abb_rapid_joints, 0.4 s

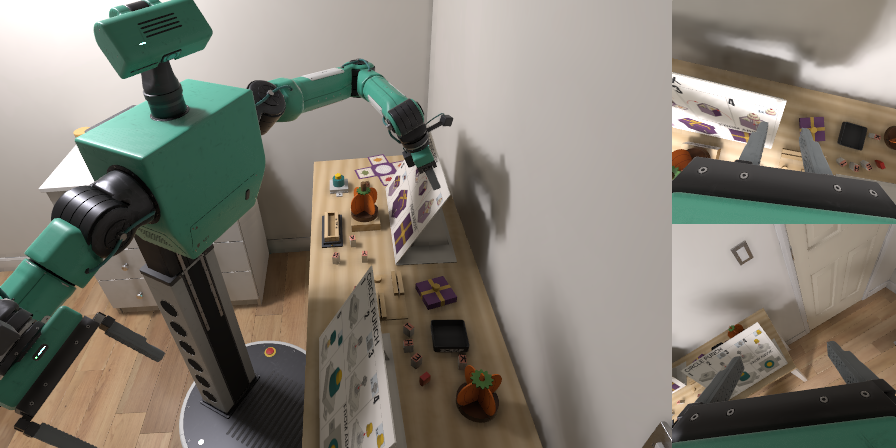R joints -11 68 58 128 -87 91 19, 423 -474 550, 71 24 -67, 18 -97 -15, 110. L joints 45 77 -46 129 -119 92 79, 486 424 321, 32 21 -92, 54 -84 0, 42. Torso joints 799. Base. Camera 817 -586 1034, -42 65 -63, 87 49 -8
T_ROB_R: MoveAbsJ [-10.9,68.5,58.0,128.3,-86.8,91.0,19.5], vmax, fine, tool0;
T_ROB_R: g_MoveTo 110.0;
T_ROB_L: MoveAbsJ [45.5,77.5,-45.5,128.7,-118.8,91.8,78.5], vmax, fine, tool0;
T_ROB_L: g_MoveTo 41.8;
Set_torso [798.7];
Set_base [0.0,0.0,0.0];

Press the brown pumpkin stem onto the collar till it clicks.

T_ROB_R: MoveAbsJ [-11.0,68.6,57.9,128.3,-86.9,90.9,19.5], vmax, fine, tool0;
T_ROB_L: MoveAbsJ [39.2,97.4,-47.0,128.9,-113.9,74.6,77.8], vmax, fine, tool0;
